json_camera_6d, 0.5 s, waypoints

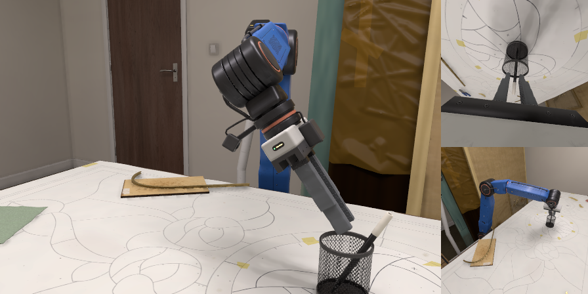R 189 113 610, 54 84 -4, 39 -21 90, 25. Camera 379, 0 -97 -22
{"arm": {"position": [0.189, 0.113, 0.610], "rotation": [-0.747, 0.497, 0.443, 0.393, -0.208, 0.896], "gripper": 0.025}}

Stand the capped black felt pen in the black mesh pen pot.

{"arm": {"position": [0.152, 0.031, 0.606], "rotation": [-0.747, 0.495, 0.444, 0.394, -0.209, 0.895], "gripper": 0.058}}
